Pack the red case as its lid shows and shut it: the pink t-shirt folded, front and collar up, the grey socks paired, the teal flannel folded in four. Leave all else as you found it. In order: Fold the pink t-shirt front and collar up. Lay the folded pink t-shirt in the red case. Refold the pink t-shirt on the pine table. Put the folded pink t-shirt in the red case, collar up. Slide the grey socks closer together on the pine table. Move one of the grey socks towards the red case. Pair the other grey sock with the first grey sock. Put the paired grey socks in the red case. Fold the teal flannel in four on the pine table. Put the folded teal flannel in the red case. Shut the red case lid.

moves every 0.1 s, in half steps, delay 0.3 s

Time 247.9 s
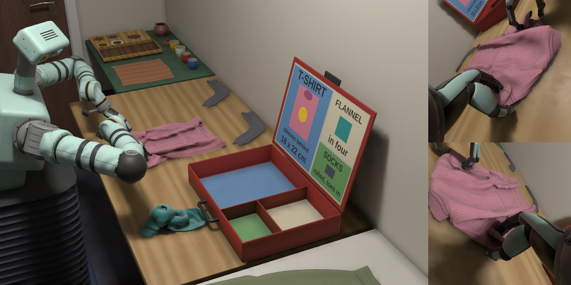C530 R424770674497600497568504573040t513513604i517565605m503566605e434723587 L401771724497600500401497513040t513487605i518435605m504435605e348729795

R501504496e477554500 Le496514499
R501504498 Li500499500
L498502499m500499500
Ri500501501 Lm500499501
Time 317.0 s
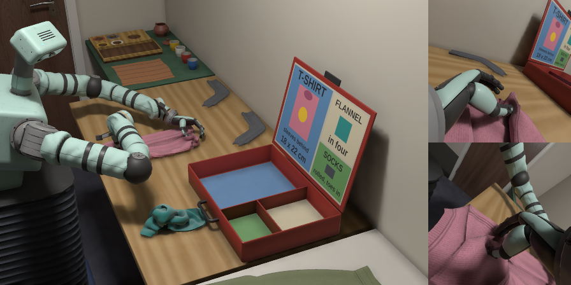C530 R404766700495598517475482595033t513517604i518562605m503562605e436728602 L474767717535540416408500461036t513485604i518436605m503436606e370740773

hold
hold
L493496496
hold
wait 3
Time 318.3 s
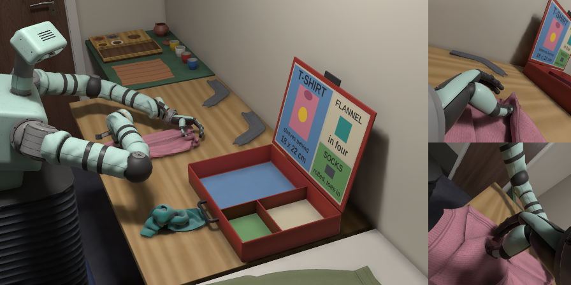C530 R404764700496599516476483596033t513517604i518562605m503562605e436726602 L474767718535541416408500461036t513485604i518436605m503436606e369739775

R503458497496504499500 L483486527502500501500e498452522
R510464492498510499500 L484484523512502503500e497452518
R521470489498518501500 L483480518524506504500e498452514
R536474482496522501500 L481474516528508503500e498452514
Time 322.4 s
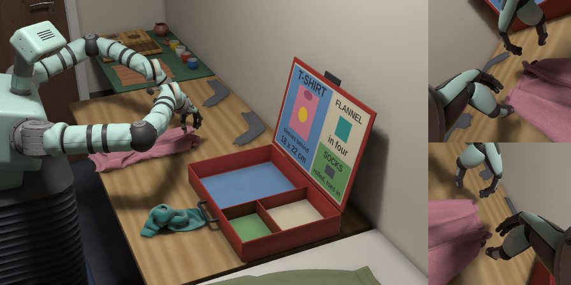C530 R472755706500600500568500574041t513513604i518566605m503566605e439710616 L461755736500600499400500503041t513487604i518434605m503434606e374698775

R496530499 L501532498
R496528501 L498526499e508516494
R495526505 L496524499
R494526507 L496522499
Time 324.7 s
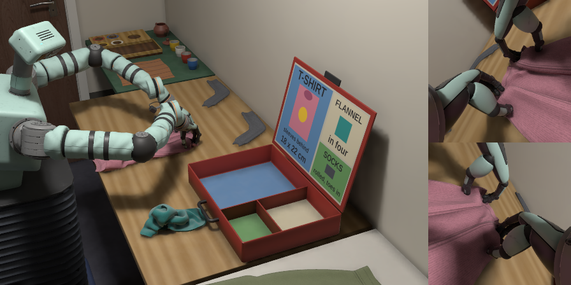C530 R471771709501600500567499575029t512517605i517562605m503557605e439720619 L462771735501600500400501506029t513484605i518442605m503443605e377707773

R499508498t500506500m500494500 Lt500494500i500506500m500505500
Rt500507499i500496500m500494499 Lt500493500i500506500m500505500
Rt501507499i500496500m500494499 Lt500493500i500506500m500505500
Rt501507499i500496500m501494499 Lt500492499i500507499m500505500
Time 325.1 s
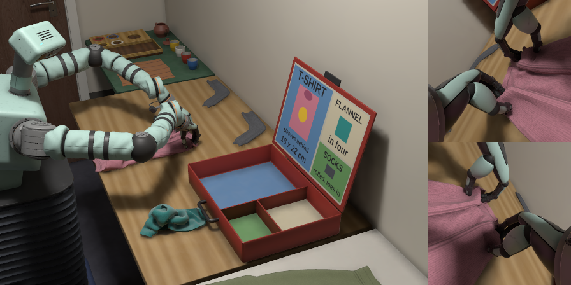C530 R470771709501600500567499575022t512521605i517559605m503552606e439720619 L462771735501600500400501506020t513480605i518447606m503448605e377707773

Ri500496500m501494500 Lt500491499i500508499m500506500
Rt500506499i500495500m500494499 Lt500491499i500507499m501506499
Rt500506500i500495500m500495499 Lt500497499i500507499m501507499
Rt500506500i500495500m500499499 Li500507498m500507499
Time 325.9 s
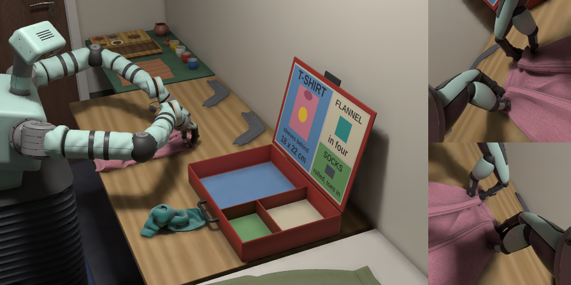C530 R470771709501600500567499575010t512527606i518554606m503545606e439720619 L462771735501600500400501506004t513475605i518459605m503458606e377707773

Rt505534479i499479489 Lm502514492
R497506497i500480490 L498506501
Li496526484
L498506501m501515492
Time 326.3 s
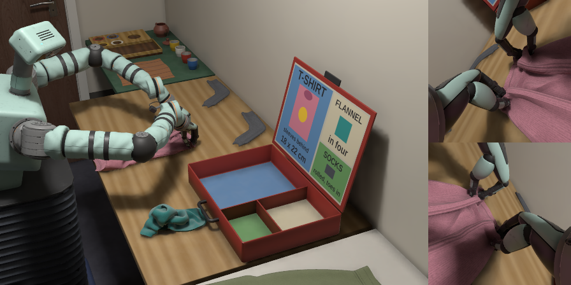C530 R470771709501600500567499575000t514533603i517548604m504544606e439720619 L461771735501600500400501506000t513472605i518459605m503458605e377707773

R497506497 Lt506459475
Lm501515491
Rm501484491 L496506501
R497506497t504533479
R497506495i499479489
Rm502484491 L496506501
R497506497t504534479
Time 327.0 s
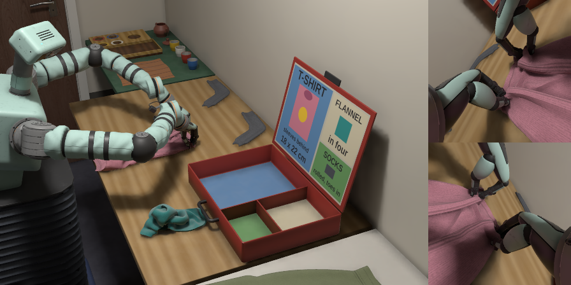C530 R470771708501600500567499575000t514533603i517548604m503544606e439720618 L461771735501600500400501506000t513471605i518459605m504458606e376707774

L496506501
hold
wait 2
R497502497500500500500 L496502501500500500500
R497494497501500498500 L494494498501500498500
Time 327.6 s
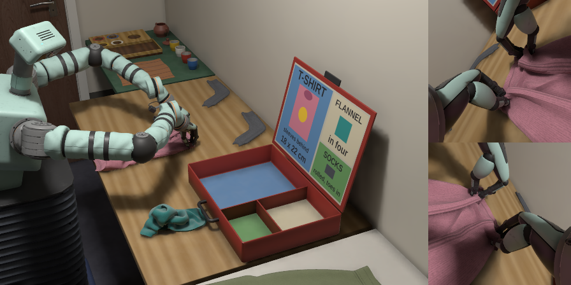C530 R470771708501600500567499575000t514533603i518548604m503543606e439720618 L461771735501600500400501506000t513471605i518459605m504458606e376707774

R497484497501500496500 L494484498501500496500
R494472498502500494500 L492472498503500495500
R492464498502500494500e501480496 L491462496504500493500
R491460496502500494500e501478496 L491460494502500494500
R493462496502500494500e501484496 L491462496502500494500
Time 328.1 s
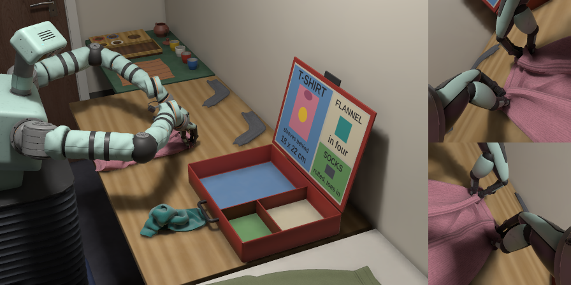C530 R470769708503600501566498575000t514533603i518548604m503543606e439718617 L461769735503600501400503506000t513471605i518459605m504458606e375705775

R492464498503500495500e501488496 L491464496503500495500
R488464497504500491500 L487464493504500491500
R484462492505500487500t504534479 L480462491505500487500
R476462488506500485500 L474460489506500485500
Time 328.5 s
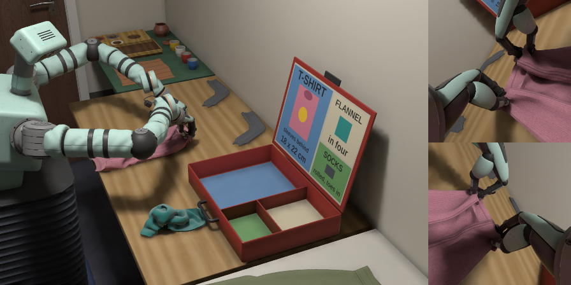C530 R469761707507600503566493575000t514533603i518548604m503543606e439713615 L459761734508600503400508506000t513471605i518459605m504458606e373700777

R472462487506500485500m502484491 L471460486506500485500e485480509
R471464486506500485500i499478489 L469462486506500485500
R472466487505500487500 L470466488505500487500
R478476490505500489500 L478476490505500489500
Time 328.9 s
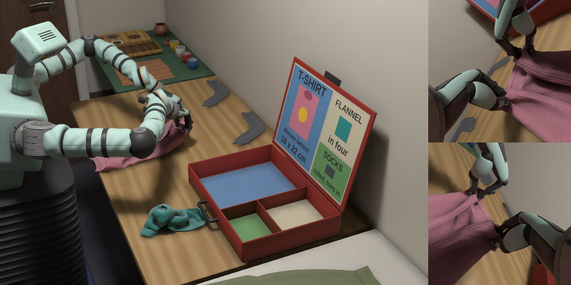C530 R465753706518598507565483574000t514534603i518548604m503543606e439710610 L455753732518598507402517507000t513471605i518459605m504458606e369696779

R486484492503500490500i499477488m502484490 L485484494504500491500
R491492496 L491492496
R496496499i499477488
hold
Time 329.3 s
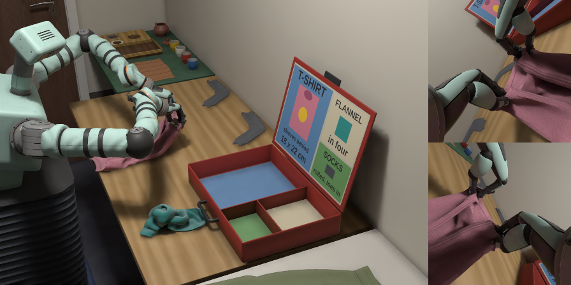C530 R460747703527596511563473573000t514534603i517549605m503542606e438709606 L450746730528595511404527508000t513471605i518459605m504458606e366694781

hold
B499500500
B493500500
B481500500
R493492496502500499500 L492492498501500498500 B467500500
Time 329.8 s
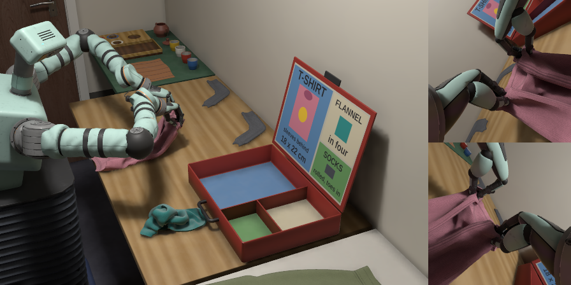C530 R460746703528595511562473573000t515534603i518548605m504543606e438709606 L450746729529595512404528508000t513471605i518459605m504458606e366694781

B455500500
R489490495501500498500 L489490495 B447500500
B442500500
B441500500
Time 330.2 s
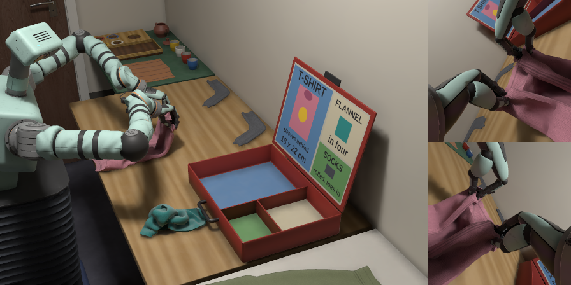C530 R451747699528595512562472573000t515534603i518548605m504543606e426708600 L441746726529595512404528508000t513471605i518459605m504458606e354693776

B444500500
B449500500
B458500500
B470500500
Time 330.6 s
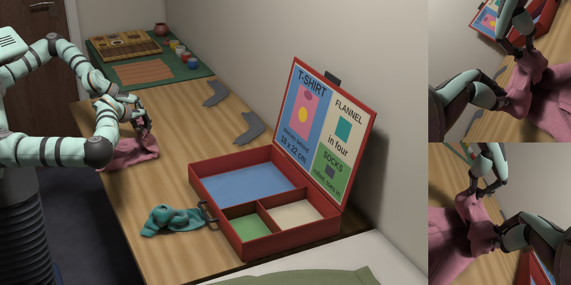C530 R426746689529595512562472573000t515534603i518548605m504543606e402709591 L416745715529595512404528508000t513471605i518459605m504458606e330694766

R503502503 B484500500
hold
hold
hold
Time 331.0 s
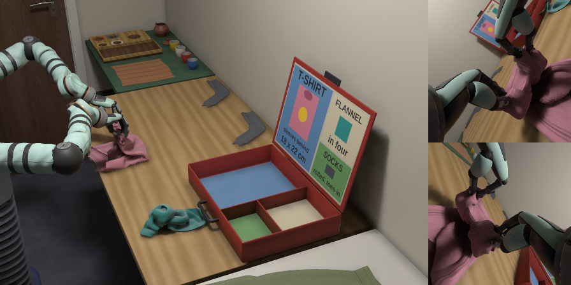C530 R411745682529595512562472573000t515534603i518548605m504543606e390709586 L401745709529595512404528508000t513471605i518459605m504458606e318694761

hold
hold
hold
hold
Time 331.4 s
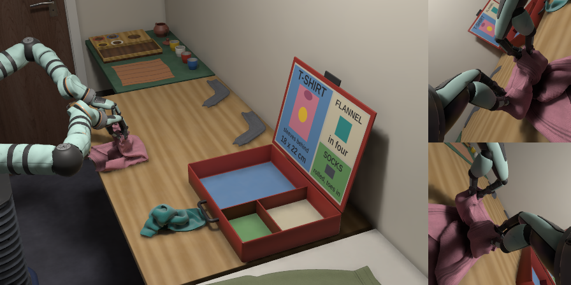C530 R412747683528595512562473573000t515534603i518548605m504543606e390709586 L402746709529595512404528508000t513471605i518459605m504458606e318694761

hold
hold
hold
hold
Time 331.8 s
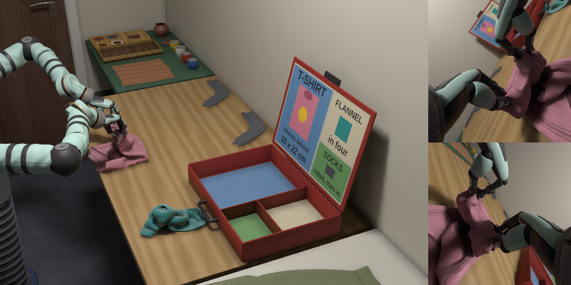C530 R411746683529595512562472573000t515534603i518548605m504543606e390709586 L401746709529595512404528508000t513471605i518459605m504458606e318694761

R493500496502500494500 L493500496503500495500
R489504493505500489500 L487504495505500489500
R484508492508502484500 L482508489506498483500
R478510488509502482500 L477512486507498481500
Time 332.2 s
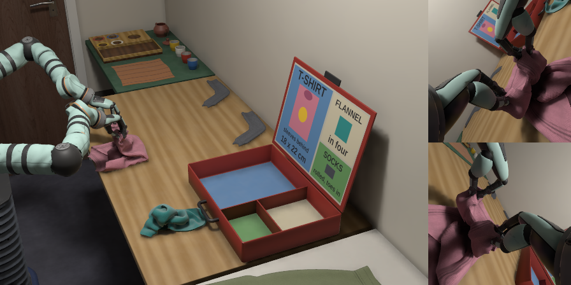C530 R411746683529595512562472573000t515534603i518548605m504543606e390709585 L401746709529595512405529508000t513471605i518459605m504458606e318694761

R475514485507500479500 L473516485507498479500
R475516485508500477500 L471518484508498477500
R476518488510502478500 L475518485507498479500
R478518490509502480500 L478518490509498480500
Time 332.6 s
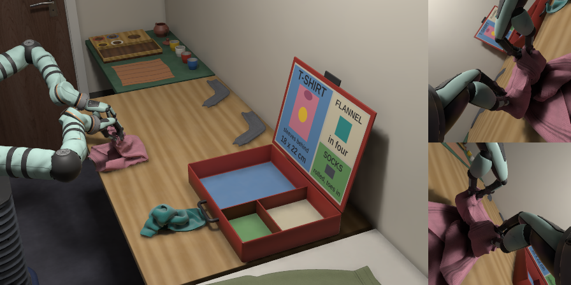C530 R408749681541590517558460571000t515534603i518549605m504543606e389715582 L397748707541590517409540509000t513471605i518459605m504459606e318700762

R482518491509500480500 L481518493509500480500
R483518494509500480500 L483518494507500479500e505538495
R485518494509502482500 L485518494507498479500e508538492
R485520494509502482500 L485520494507500479500
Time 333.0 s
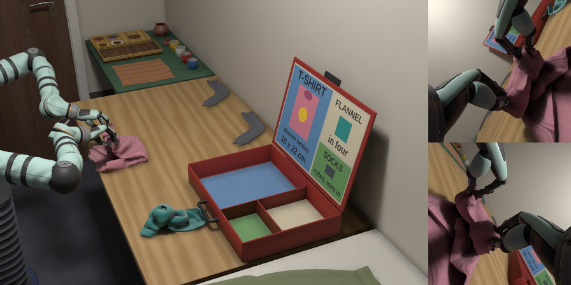C530 R404753678555580523551446567000t515535603i518549605m504543606e388724580 L393753704555581523416554511000t513471605i518459605m504459606e319709762

R487520495509500480500e492532500 L486522496507500479500
R489518495509500480500 L488518497507498479500
R491516496509500480500 L489516495507498479500
R494514498507502481500 L493514496507500481500
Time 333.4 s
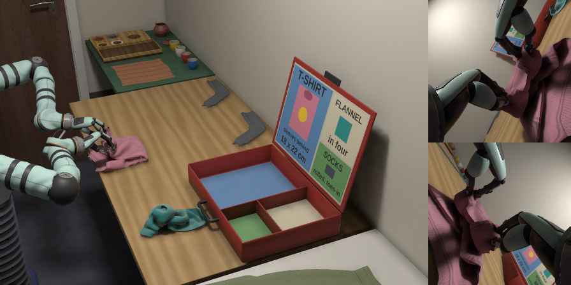C530 R401757677566570528543435562000t515535603i518549605m504543606e386732580 L390757703566570527426565514000t513471605i518459605m504459606e320718761

R498512499506502485500 L500512500506500485500
R504510501505500489500 L505510503505500489500
R511508505504500491500 L509508504504500491500
R515506506504500491500 L513506507504500491500
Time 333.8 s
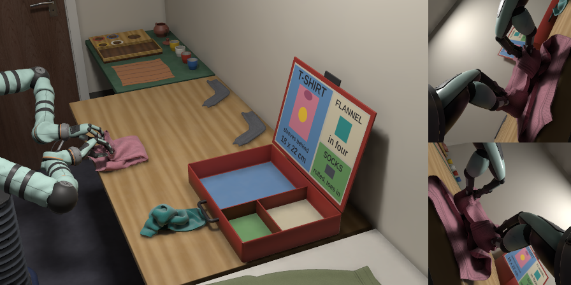C530 R400761677576558531533426558000t515535603i518549605m504543606e384739580 L389760703575558531436575517000t513471605i518459605m504459606e320726760

R515506506502500492500 L516506508504500493500e508498494
R514504508502500492500 L517504506504500493500e510496492
R513502505504500493500 L511500505502500492500
R510500503503500495500 L507500504502500494500
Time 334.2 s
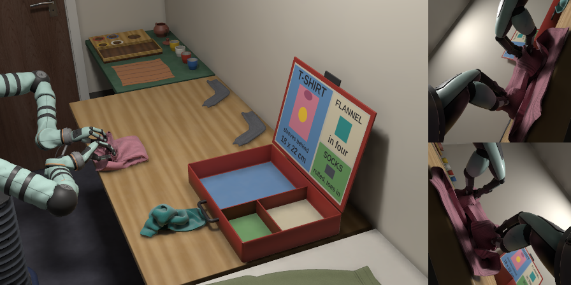C530 R403763678579551533528421555000t514535603i518549605m504543606e383740581 L392763704579551533441578520000t513471605i518459605m504459606e321727758

hold
hold
hold
hold
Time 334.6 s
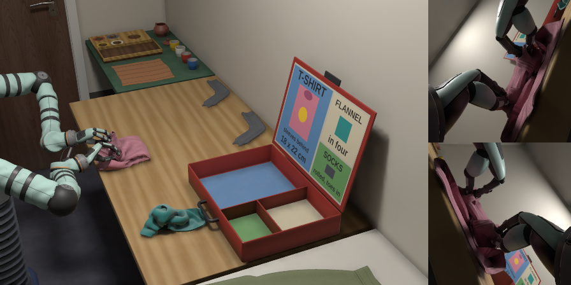C530 R406764679582547534524419554000t514535603i518549605m504543606e383741582 L395764705581547534445581521000t513470605i518459605m504459606e322728758

hold
R496494499498500501500t503529484i498480490m501487492 L496494499499500502500t504464480i497523487m500511493
R494492498497500505500t500510495i499494497m500501497 L494492498498500506500t502483493i499505497m500497498
R494488498498500508500t498486501i499511500m500514499e506484500 L492490498496500507500t500508500i500483501m499482500
R493486496498500508500t498477501i499517500m500524500 L490488497496500509500t499518500i500476500m499479500
R491488496496500509500t498474501i500519500m501522499 L490488497497500510500t499522500i499476499m499482500
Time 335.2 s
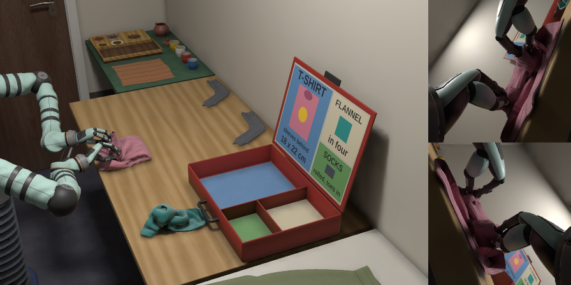C530 R406763679581548533525420555000t515535603i519549605m503543606e383740582 L395763705581548534444580521000t513471605i518459605m505458606e321727758

R489490495496500509500t499485500i500510500m500512499 L490486497496500507500t500513500i500487499m500489500
R489490495497500505500t500495500i500503500m500503499 L490488497497500505500i500496500
R491490496497500503500m500499500 L491492496499500504500m500498500
R493492496499500504500t500501501 L490492497499500504500
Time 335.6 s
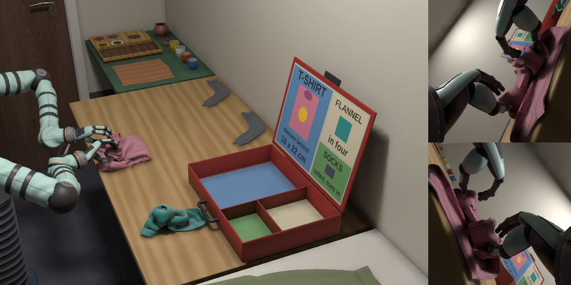C530 R404762678577555532531423557041t512513604i518566605m504566605e384738581 L393761705577554532438577518038t513486605i518435605m503436605e321725759

R491492496i500499500 L490494497t500499500
R491494496499500502500t500501500 L490494497499500502500
L492494498499500502500
R496496499 L496496499
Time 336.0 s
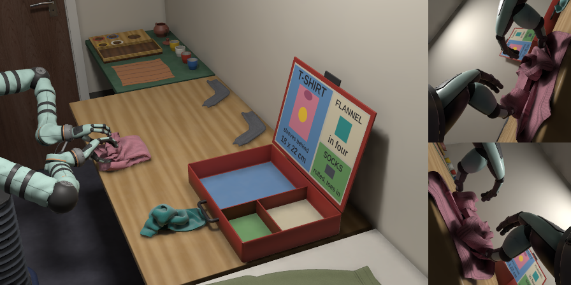C530 R402760677575558531533425558043t512511604i518567605m504567605e384737580 L391760704575558531436575517043t513489605i518433606m503433606e320724760

hold
hold
hold
hold
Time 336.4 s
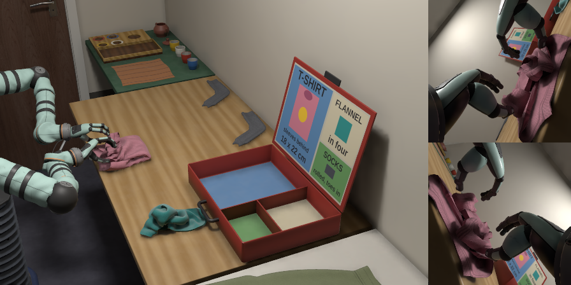C530 R401760677575558531534426558042t512512604i518567605m504567605e384737580 L390760704575559531435574517042t513488605i518433606m503433606e320724760

hold
R491496496497500505500 L490494497499500504500
R484494492496500509500 L481492493496500509500e499488502
R474490489495500511500 L473490491495500511500e499488504
R469488486495500513500 L468490488495500513500e497494505
R472488487495500513500 L470490490494500515500e497494505
R478488490494500515500 L475488492494500515500e497488505
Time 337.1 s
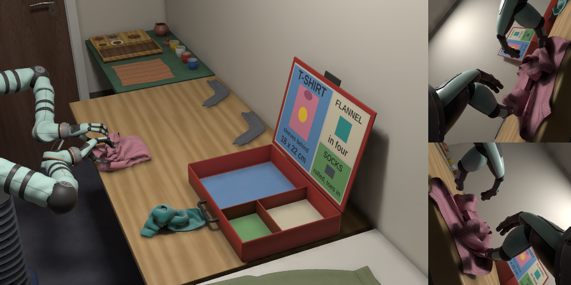C530 R399760675572562530537429560042t512512604i518567605m504567605e384736579 L388759703572562530432571516042t513488605i518433606m503433606e319722761

R486486492493502521500 L485486496491498518500e497480503
R493482496492502525500 L492484498490498524500
R494482498489500526500 L494482498489500526500
R496482499489500526500e513460505 L496480499489498526500
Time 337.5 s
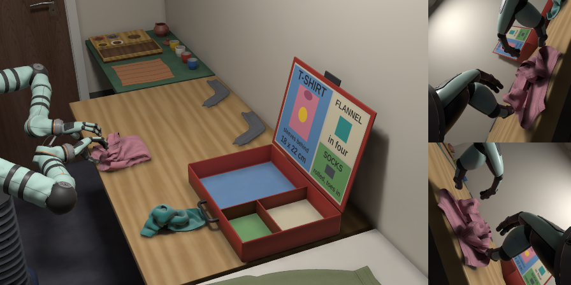C530 R394758673564572527545436563042t512512604i518567605m504567605e385735578 L382758701564572527424564512042t513488605i518433606m503433606e318720762

R498480499489502526500 L498480499489498526500
R498482499489502526500 L498482499487500526500
R498484499492500523500 L498484499488500522500e493464504
R498486499494500517500 L498488499492498516500e498472499
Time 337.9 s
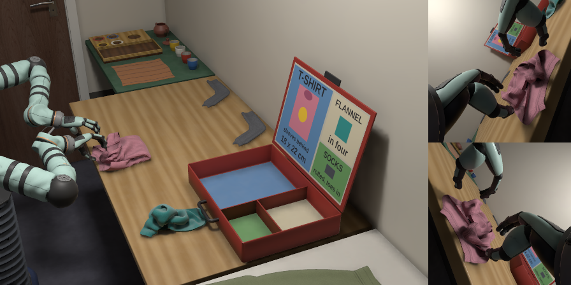C530 R393755672549585520557452567042t512512604i518567605m504567605e387727579 L381755701548585521413548507042t513488605i518433606m503433606e318712763

R498492499496500509500 L498492499
R498496499 L498496499499500504500
hold
hold
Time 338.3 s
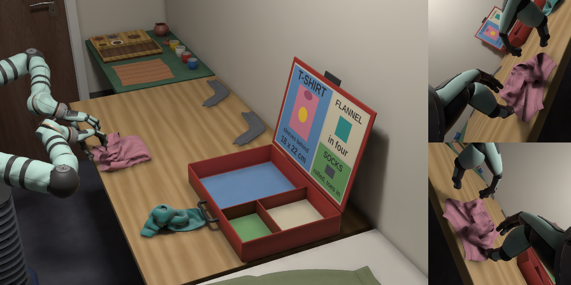C530 R392753672535592515563465569042t512512604i518567605m504567605e388722579 L380753700535592515406535503042t513488605i518433606m503433606e317706764

R503496503497500505500t500497500i500503500m500503500 L505496503498500506500t500503500i500498500m500498500
R511494507495498513500t500496500i500504500m500504500 L515496506496502514500t500504500i500496500m500496500
R517492513492498516500 L524494510495502517500
R525492517489498518500 L532490512493502519500
